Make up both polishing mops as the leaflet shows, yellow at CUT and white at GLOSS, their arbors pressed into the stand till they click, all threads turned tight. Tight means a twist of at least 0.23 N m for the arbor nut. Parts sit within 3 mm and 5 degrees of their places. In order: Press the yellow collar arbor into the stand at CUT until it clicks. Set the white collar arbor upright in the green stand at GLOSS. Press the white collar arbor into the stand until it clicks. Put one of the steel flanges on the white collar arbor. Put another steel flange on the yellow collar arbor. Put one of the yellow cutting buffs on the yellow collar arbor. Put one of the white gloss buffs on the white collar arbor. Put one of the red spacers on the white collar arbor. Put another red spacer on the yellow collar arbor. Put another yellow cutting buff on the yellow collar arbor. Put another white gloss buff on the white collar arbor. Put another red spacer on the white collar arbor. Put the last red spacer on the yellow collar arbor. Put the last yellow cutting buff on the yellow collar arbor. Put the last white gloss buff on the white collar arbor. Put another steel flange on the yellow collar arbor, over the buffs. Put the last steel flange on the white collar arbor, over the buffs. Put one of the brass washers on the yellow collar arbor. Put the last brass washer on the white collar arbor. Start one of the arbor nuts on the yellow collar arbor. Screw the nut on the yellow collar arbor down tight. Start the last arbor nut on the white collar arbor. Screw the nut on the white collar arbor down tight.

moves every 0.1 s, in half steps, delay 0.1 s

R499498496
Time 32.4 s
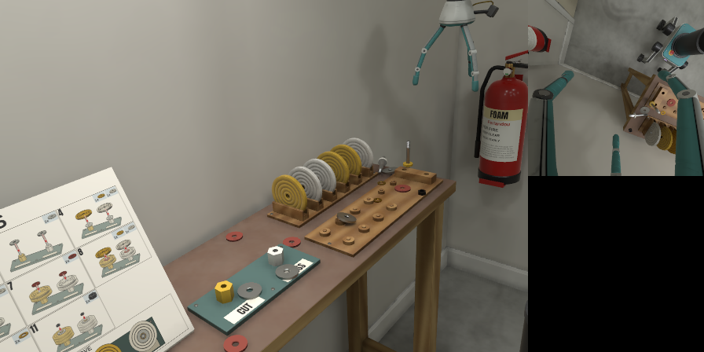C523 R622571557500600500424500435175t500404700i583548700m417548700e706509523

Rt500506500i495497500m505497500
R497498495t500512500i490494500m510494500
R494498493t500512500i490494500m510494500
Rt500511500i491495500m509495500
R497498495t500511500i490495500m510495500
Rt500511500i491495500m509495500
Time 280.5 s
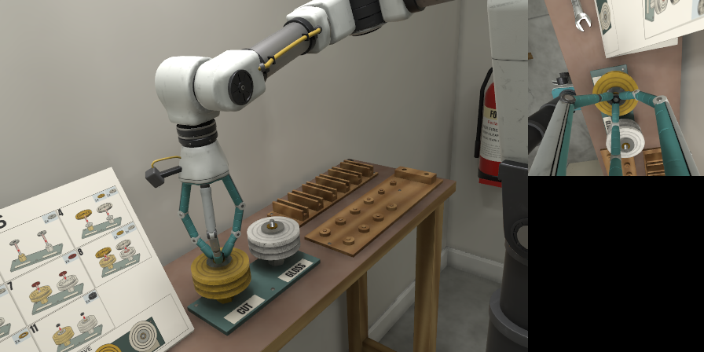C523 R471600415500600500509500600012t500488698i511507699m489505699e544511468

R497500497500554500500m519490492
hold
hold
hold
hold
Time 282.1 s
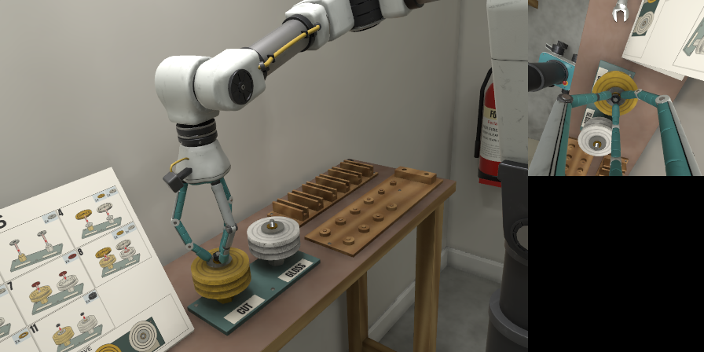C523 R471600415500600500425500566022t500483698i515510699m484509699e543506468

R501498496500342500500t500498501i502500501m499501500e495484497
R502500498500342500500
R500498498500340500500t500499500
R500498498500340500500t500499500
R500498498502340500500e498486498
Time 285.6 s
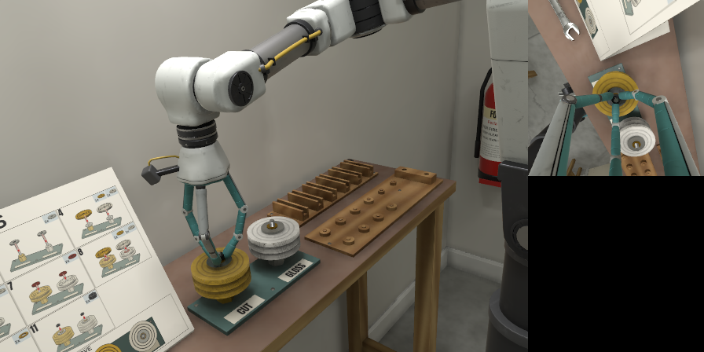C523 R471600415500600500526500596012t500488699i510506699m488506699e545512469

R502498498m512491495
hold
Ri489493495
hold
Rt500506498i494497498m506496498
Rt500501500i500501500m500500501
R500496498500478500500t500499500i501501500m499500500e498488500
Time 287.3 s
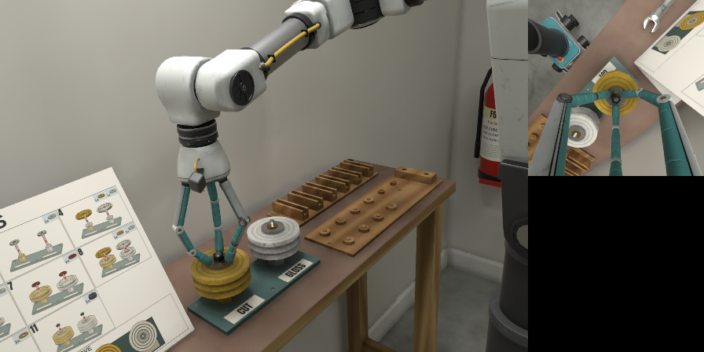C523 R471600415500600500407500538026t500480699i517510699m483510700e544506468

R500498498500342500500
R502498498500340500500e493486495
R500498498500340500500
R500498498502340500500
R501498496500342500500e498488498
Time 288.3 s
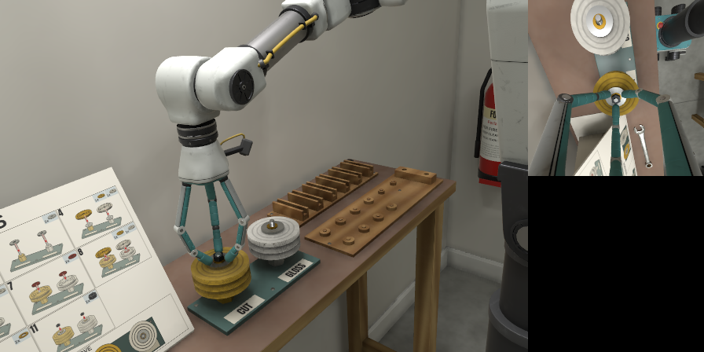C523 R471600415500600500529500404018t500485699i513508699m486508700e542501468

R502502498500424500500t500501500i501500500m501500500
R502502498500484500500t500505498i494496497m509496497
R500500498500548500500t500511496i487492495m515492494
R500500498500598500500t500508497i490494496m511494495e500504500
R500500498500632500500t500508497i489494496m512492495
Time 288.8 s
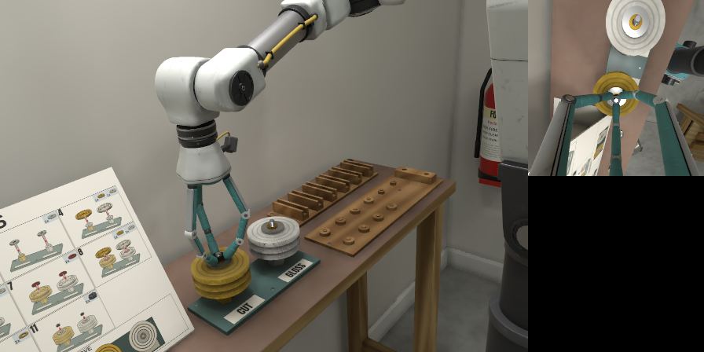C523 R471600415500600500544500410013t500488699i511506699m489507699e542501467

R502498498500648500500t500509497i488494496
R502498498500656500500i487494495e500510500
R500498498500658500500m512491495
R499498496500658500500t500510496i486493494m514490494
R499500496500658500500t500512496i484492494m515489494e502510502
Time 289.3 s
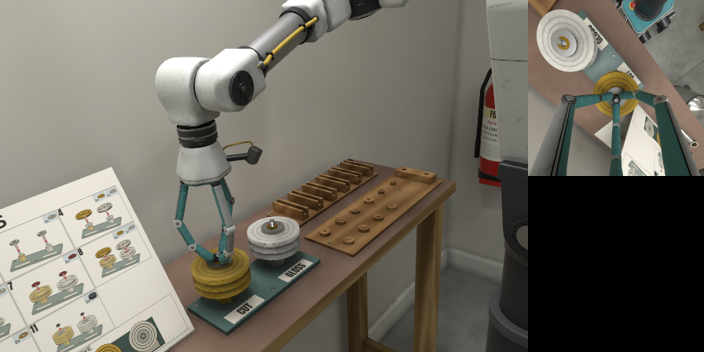C523 R471600415500600500439500421012t500488699i511506699m489506699e543503468

R500500498500658500500t500513495i482491492m517488492
R500498498500658500500i482491493
R500498498500660500500
R500498498500660500500i482492493m516489493e500516498
R500498498500660500500
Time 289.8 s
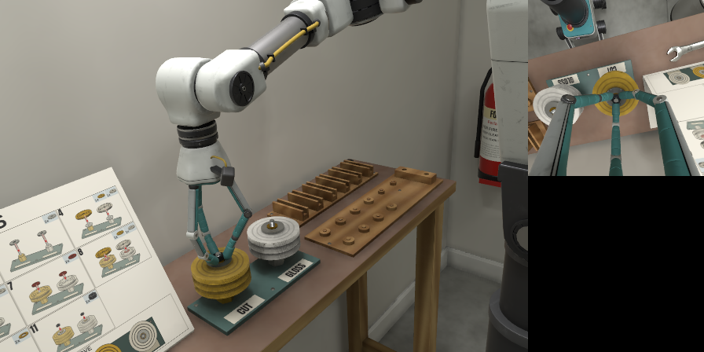C523 R471601415500600500401500517012t500488698i511506699m489506699e543506468

R500498498500658500500
R500500498500658500500e502518500
R500498498500658500500
R500498498500658500500
R500500498500654500500e504518501
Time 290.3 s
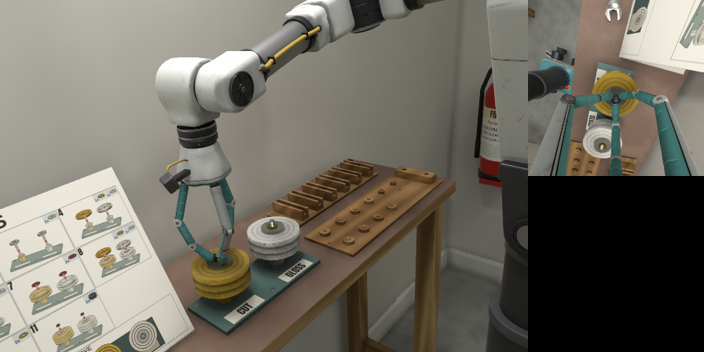C523 R471601415500600500458500591012t500488698i511506698m489506699e544508468

R500500498500648500500t500512496i485494494m513490494
R500500498500620500500t500509497i488495496m510492496
R500500498500576500500
Rm511491496
Rt500510497i487494495m512490495
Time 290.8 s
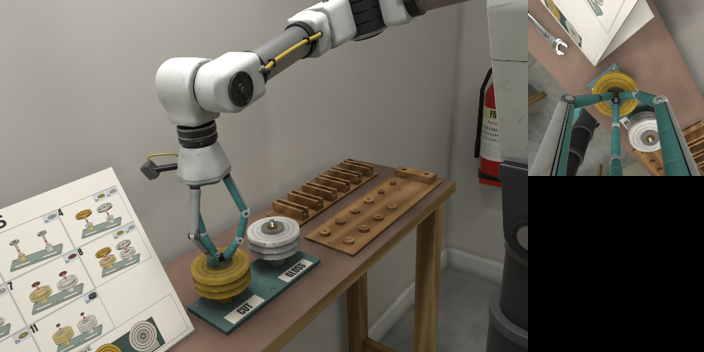C523 R471601415500600500538500592012t500487699i511506699m489506699e545512469

hold
Rt500512496i485493494m514490494
Rt500513495i484492493m516490493
Rt500509497i489495496m510493496
R502498498t500501500i498499500m502499500
R502496498500486500500t500499500i501500500m499500500
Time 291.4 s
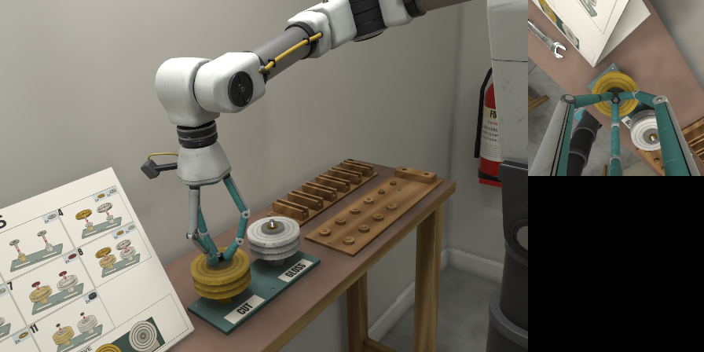C523 R471601415500600500541500591012t500487699i510506698m488505699e545512468

R502496498500448500500t500498500i502501500m499501500
R499498496500408500500t500498500i502501500m498501500e496484499
R499498496500374500500t500498500i502501500m498502500
R499498496500354500500t500497500i502502500m497502500
R499498496500346500500e496478499
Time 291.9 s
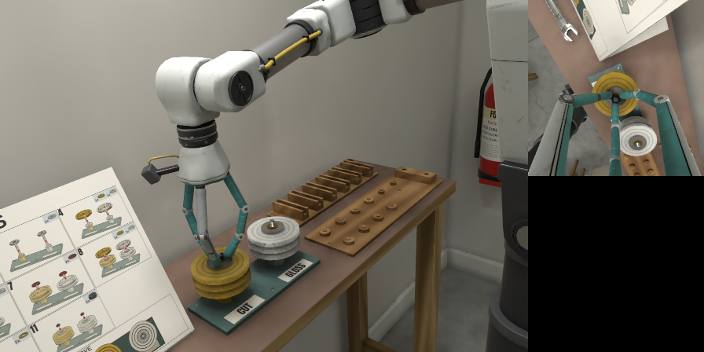C523 R471600415500600500493500600019t500484699i514508699m485507699e544510468

R500498498500342500500i502501500
R502498498500342500500t500499500i502501500m499501500
R502498498500342500500m499502500e498482500
R499498496500342500500t500499500i501501500
R500498498500342500500
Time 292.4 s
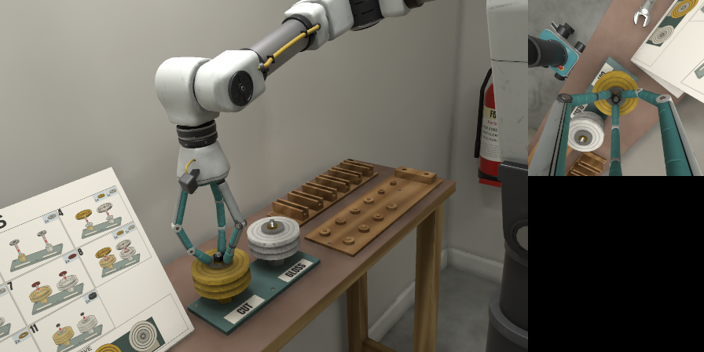C523 R471600415500600500409500542025t500481699i516509699m483509699e543506468

R501500496500342500500e498484498
R500498498500342500500
R500498498500340500500
R500498498500340500500e498486498
R502498498500342500500
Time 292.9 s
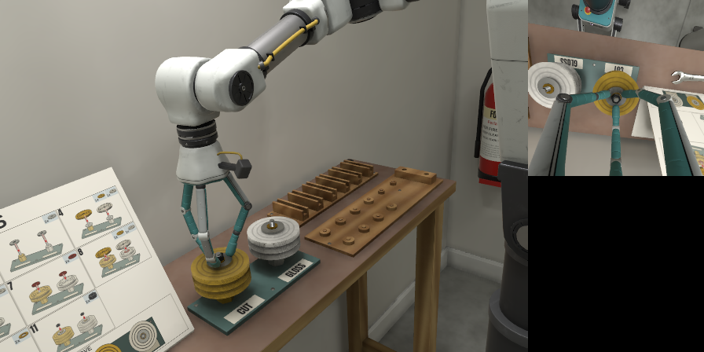C523 R471600415500600500414500449026t500481699i517510699m483510699e543504468

R502498498500342500500
R502498498500342500500e495488495
R500500498500344500500t500503500i497498500m503498500
R500500498500352502500t500509500i492495500m508496500
R500502498500374502500t500501500i498498500m502499500
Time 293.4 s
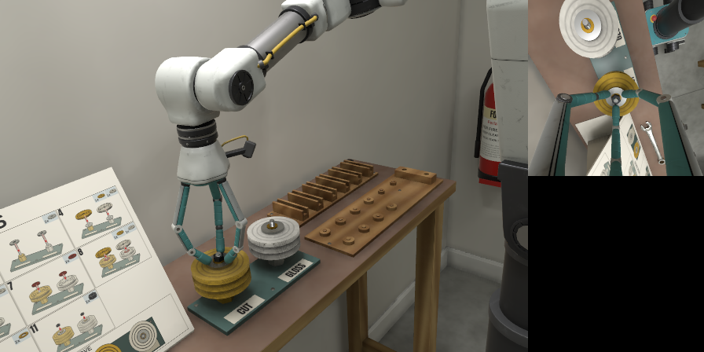C523 R471600415500600500515500401023t500482699i515509699m484509699e542501468

R500500498500416502500t500507497i490494496m510494496
R500500498502456500500t500514494i482488492m519489492
Rt500520492i475485488m525486488
Rt500518494
Rt500517494m524487489
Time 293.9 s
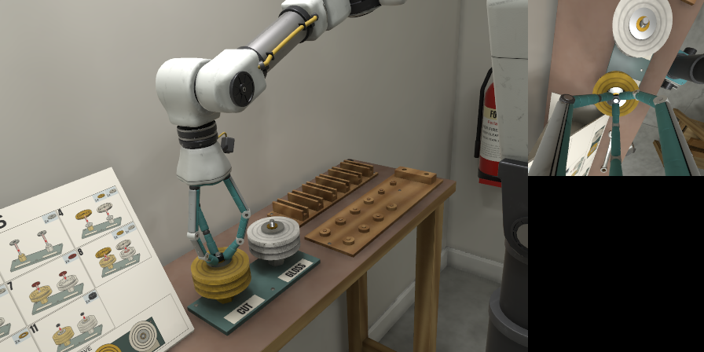C523 R471601415500600500558500419012t500488697i510506698m489506698e542501467

R500498498500504500500
R500498498500540500500e498498498
R500498498500586500500
R502498498500616500500
R502498498500620500500
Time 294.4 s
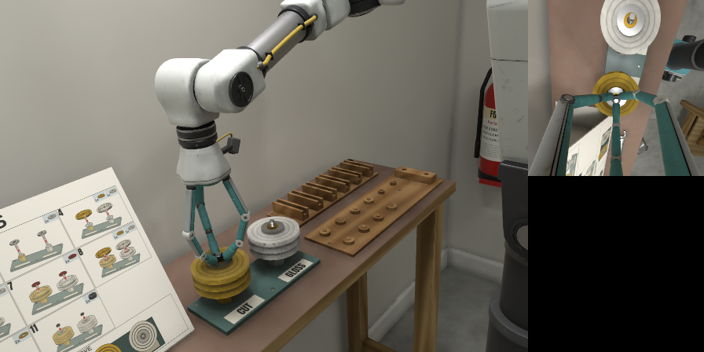C523 R471601415500600500537500407011t500488697i511506698m489507698e542501467

R502498498500614500500e500506500
R500498498500608500500
R500498498500606500500
R500498498500606500500i475487489m523486489
R500498498500606500500e500506500
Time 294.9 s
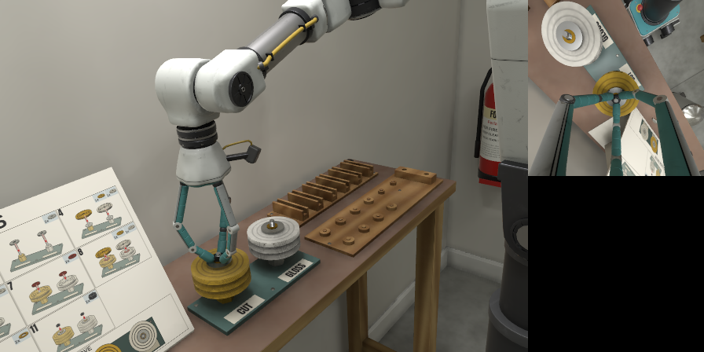C523 R471601415500600500455500411011t500488697i511505698m490507698e543503468

R502498498500606500500i474489488m522485489
R501498496502606500500
R501498496502606500500i473491488m521484489
R499498496500606500500
R500498498500606500500e502508502
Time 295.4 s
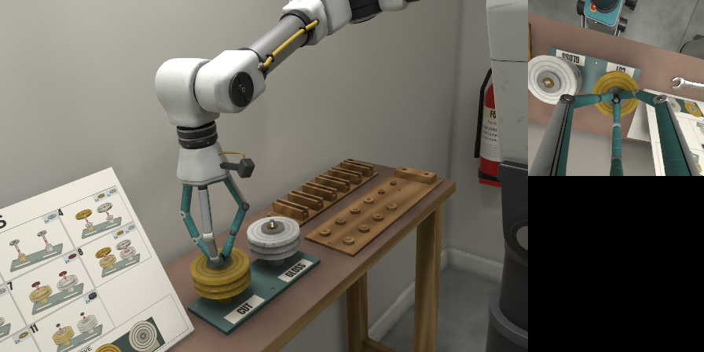C523 R471601415500600500407500463012t500488697i512505698m491508698e543504468

R500498498500606500500m520483489
R500498498500604500500
R500498498500500500500i472493488m519481489
hold
hold
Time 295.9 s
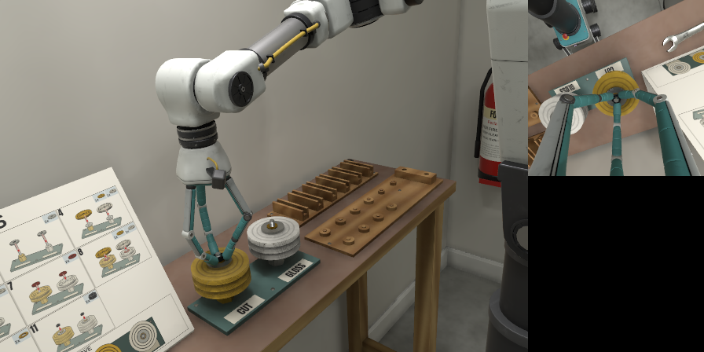C523 R471601415500600499400500504012t500488697i512505698m491507698e543506468

hold
hold
hold
R500498498500508500500t500527488i461482478m534477480
R500498498500516500500t500535483i452477470m543472472
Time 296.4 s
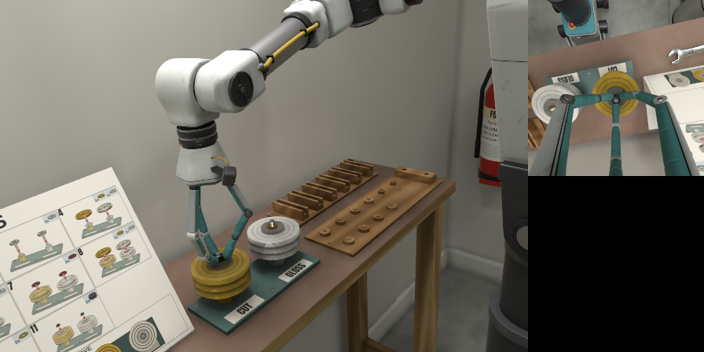C523 R471601415500600499400500491011t500488697i510506698m490506698e543506468

R500498498500522500500t500536482i451477469m544472471
R500498498500526500500
R500498498502526500500i450477468m543471470e497498497
R500498498500526500500i449478468m543470470
R500498498500526500500
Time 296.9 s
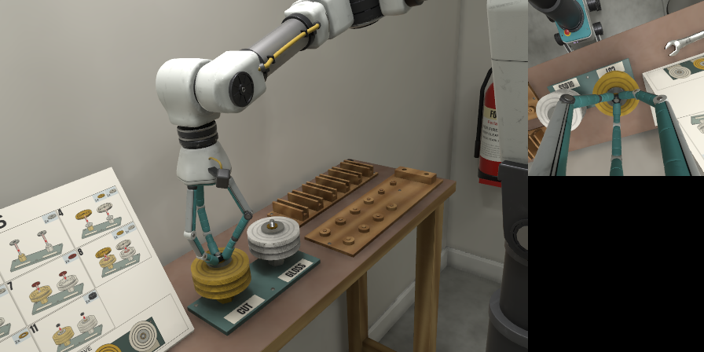C523 R471601415500600500400500506010t500489697i511505698m491507697e543506468

R500498498500526500500
R500498498500526500500t501535483i448479468m541468471
R499498496500526500500t501535483i448481469
R499498496500528500500
R499498496500528500500
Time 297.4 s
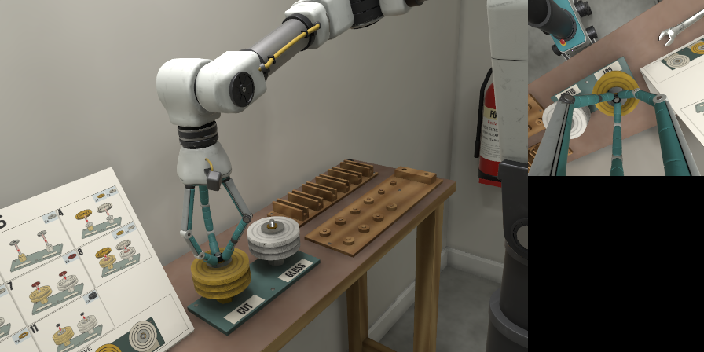C523 R472601415500600500403500523010t500489697i512504698m492508697e544506468

R499498496500526500500t501535483i446482468m539466471
R499498496500526500500
R499498496502526500500e495496495
R500498498502526498500
R500498498500526498500
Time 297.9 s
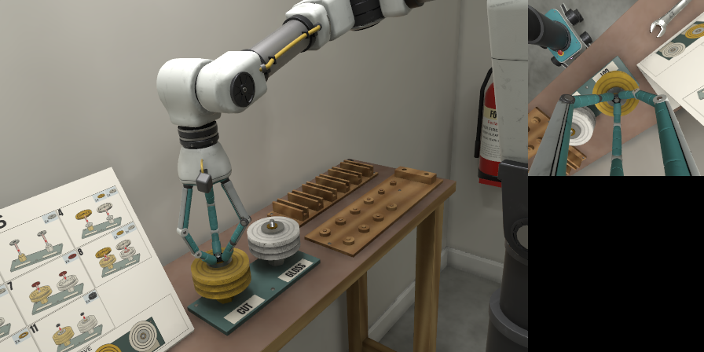C523 R472601415500600500409500541010t500489697i512505698m492508697e543507468

R500498498500526500500t501535483i446483468m539465471
R500498498500528500500
R500498498500526500500
R500498498500522500500
R500498498500516500500t501535483i446484468m539464471
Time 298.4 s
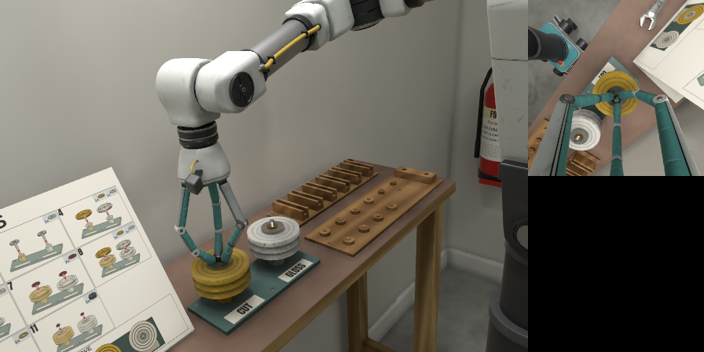C523 R472601415500600500416500555010t500489697i511505698m492507697e544507468

R500498498500512500500
R500498498500510500500
R500498498500510500500t501535483i445485468m538463471
R500498498502510500500t501535483
R500498498502510500500t501535483
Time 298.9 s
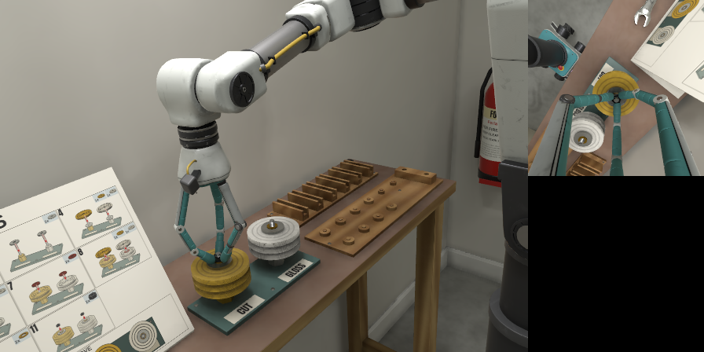C523 R472601415500600499421500561010t500489697i511506698m491507697e544508469

R500498498502510500500t501535483i445484467
R500498498500510500500t501535483
R500498498500510500500t501535483
R500498498500510500500t502535483i446485467
R500498498500512500500t502535483
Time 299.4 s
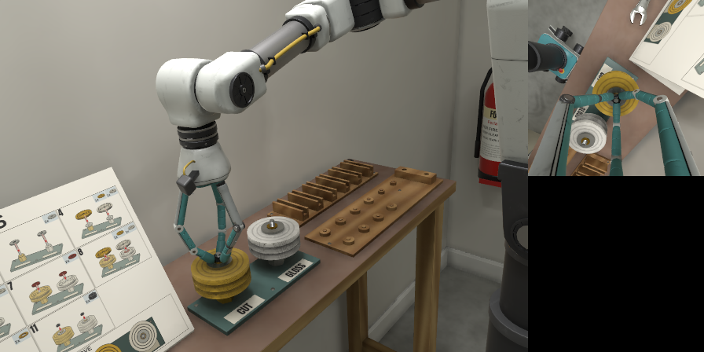C523 R472601415500600500424500565010t500489697i511506698m491507697e544508468

R500498498500514500500t502535483i445485467
R500498498500516500500t502535483m539463470
R500498498500514500500t502535483
R500498498500512500500t502535483
R500498498500510498500t502535483i445486467m538463470
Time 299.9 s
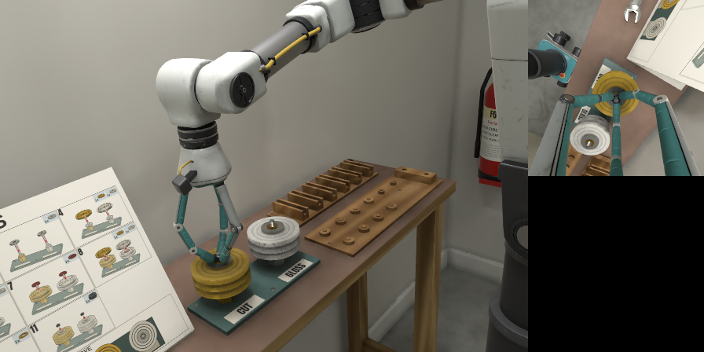C523 R472601415500600500430500571011t500489697i511506698m491507697e544508468

R500498498500510498500t502535483
Rt502535483m538462470
R500498498500508500500t502535483
R500498498500508500500t502535483i445485466
R500498498500508500500t502535483
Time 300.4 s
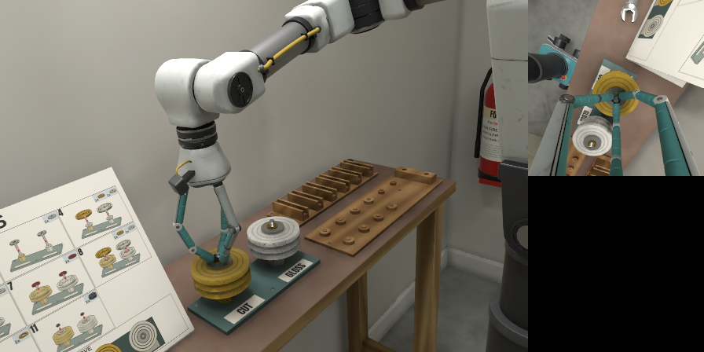C523 R471601415500600500433501574011t500489697i511506698m491506697e544508468

R500498498500508500500t502535483
R500498498500508500500t502535483i445486467
R500498498500508500500t502535483
R500498498500510500500t502535483e500494502
R500498498500512500500t502535483
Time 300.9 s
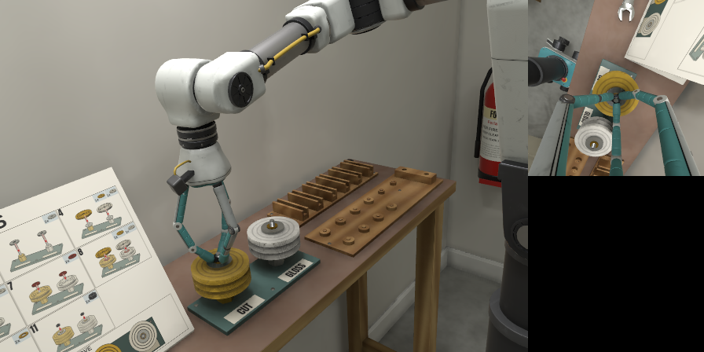C523 R471601415500600500436500577011t500489697i511506698m491507697e544509468

R500498498500516500500t502535483i444486466
R500498498500518500500t502535483
R500498498500520500500t502535483m538462470
R500498498500520500500t502535483
R500498498500520500500t502535483i444487466m538461470
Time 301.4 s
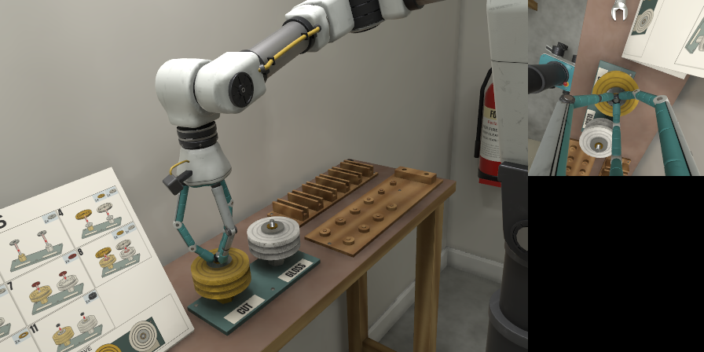C523 R471601415500600500444500583011t500489697i511506698m491507697e544508468

R500498498500518500500t502535483
R500498498500514500500t502535483
R500498498500510500500t502535483
R500498498500500500500t502535483
Rt502535483m537460470
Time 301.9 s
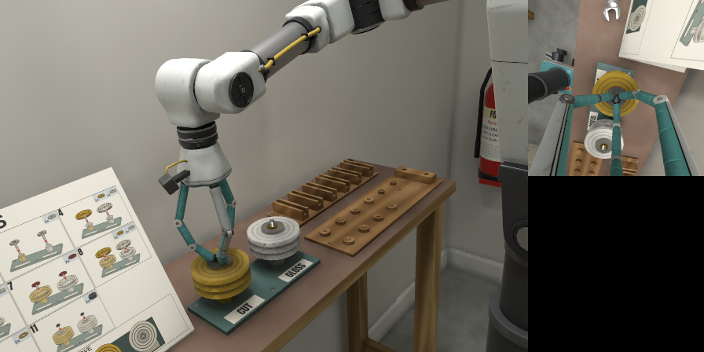C523 R471601415500600500451500587011t500489697i511506698m491507697e544509468

Rt502535483
Rt502535483
Rt502535483
Rt502533484i445485467m538464471
Rt501517494i474490489m520483490
R500496498t500499500i500500501m500500501
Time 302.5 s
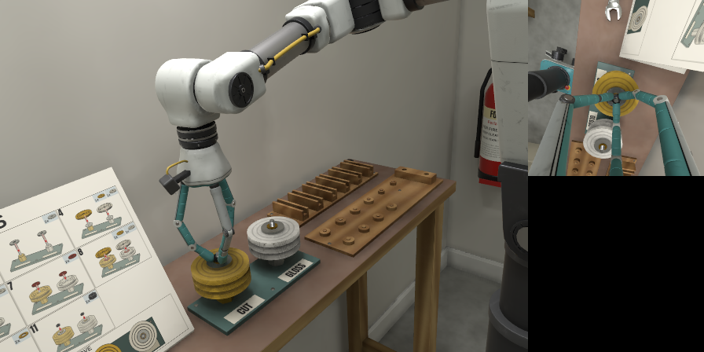C523 R471601415500600500449500586011t500488697i511506698m491507697e544509468

Ri500501500m499500500
R499494496t500499500i500502500m498500500
R501484496t500499499i500502499m499500499
R502468498t500496501i501502501m497500501
R515456519502498502500t500512497i481489493m518489493
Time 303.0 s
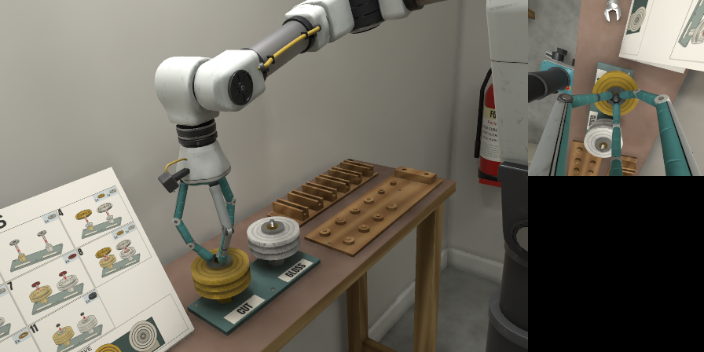C523 R471600415500600500450500586017t500485697i513507698m488508698e544508468

R535450556505496505500t500528489i463479481m536478481
R554458592508494506500t500538481i453473469m546473469e571462578
R569470616508492508500t500494504i504504504m495504504e593466592
R576484626508492508500t500494505m495504505e602474590
R579494630508492506500e612484585
